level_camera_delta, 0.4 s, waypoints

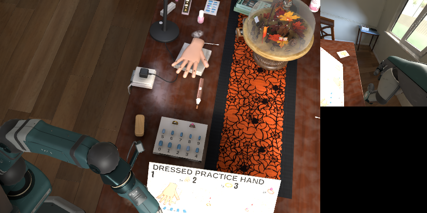R 10 1197 522, 21 95 23, 58 7 -81, 17, tips 17 24 106, 17 69 107, 6 43 75. Base. Camera 1615, 2 81 58, 100 -2 0

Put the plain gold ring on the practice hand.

R516587476471455516501t500500500i500500500m500500500
